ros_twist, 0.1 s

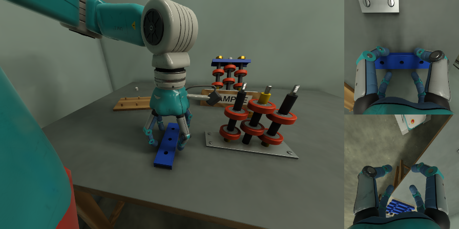R 355 -285 218, 0 0 -100, 94 33 0, 57, tips 0 -35 123, 35 0 123, 0 35 123, -35 0 123. L 299 222 27, -1 0 -100, -21 -98 0, 70, tips 0 42 123, 42 0 123, 0 -42 123, -42 0 123. Base. Head 44 30. Camera 142 63 216, 62 60 -50, 69 -72 0

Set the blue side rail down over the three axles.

right_twist: {linear: {x: 0.000, y: 0.000, z: 0.000}, angular: {x: 0.00, y: 0.00, z: 0.00}}
right_gripper: {position: 0.057}
right_thumb: {thumb_x: 0.000, thumb_y: 0.000, thumb_z: 0.000}
right_index: {index_x: 0.000, index_y: 0.000, index_z: 0.000}
right_middle: {middle_x: 0.000, middle_y: 0.000, middle_z: 0.000}
right_ring: {ring_x: 0.000, ring_y: 0.000, ring_z: 0.000}
left_twist: {linear: {x: 0.001, y: 0.004, z: -0.036}, angular: {x: 0.00, y: 0.00, z: 0.00}}
left_gripper: {position: 0.062}
left_thumb: {thumb_x: 0.000, thumb_y: -0.023, thumb_z: 0.000}
left_index: {index_x: -0.022, index_y: 0.000, index_z: 0.006}
left_middle: {middle_x: 0.000, middle_y: 0.017, middle_z: 0.000}
left_ring: {ring_x: 0.017, ring_y: 0.000, ring_z: 0.000}
cmd_vel: {linear: {x: 0.000, y: 0.000}, angular: {z: 0.00}}
head: {pan: 0.00, tilt: 0.00}
